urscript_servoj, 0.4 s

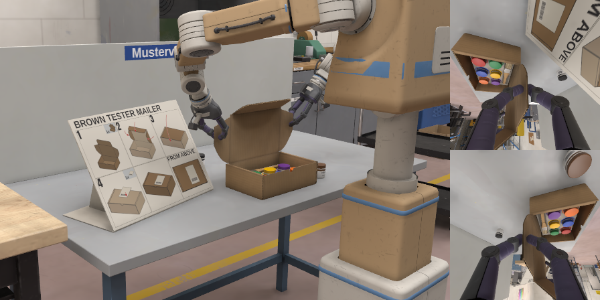R joints 76 39 -99 78 -37 12 -29, 497 -174 172, 22 57 -79, -93 36 0, 0, tips 0 -7 146, 0 10 147. L joints 76 35 -98 74 -38 13 -30, 502 158 172, 20 -58 -79, 95 33 0, 1, tips 0 8 146, 0 -9 146. Torso joints 640. Base. Camera -700 1246 548, 71 -66 -25, -68 -73 2
servoj([1.3256, 0.6730, -1.7267, 1.3596, -0.6486, 0.2050, -0.4989]) # right
rq_move(254) # right
set_thumb([0.000, -0.007, 0.146]) # right
set_index([0.000, 0.010, 0.147]) # right
servoj([1.3255, 0.6147, -1.7171, 1.2980, -0.6705, 0.2285, -0.5308]) # left
rq_move(254) # left
set_thumb([0.000, 0.008, 0.146]) # left
set_index([0.000, -0.009, 0.146]) # left
set_torso([0.640])
set_base([0.000, 0.000, 0.0000])

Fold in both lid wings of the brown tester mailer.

servoj([1.2720, 0.7478, -1.6767, 1.5695, -0.6169, -0.0276, -0.3266]) # right
rq_move(255) # right
set_thumb([0.000, 0.006, 0.139]) # right
set_index([0.000, -0.008, 0.137]) # right
servoj([1.2678, 0.7011, -1.6597, 1.5240, -0.6344, -0.0101, -0.3577]) # left
rq_move(255) # left
set_thumb([0.000, -0.006, 0.140]) # left
set_index([0.000, 0.008, 0.138]) # left
set_base([0.000, 0.000, 0.0002])
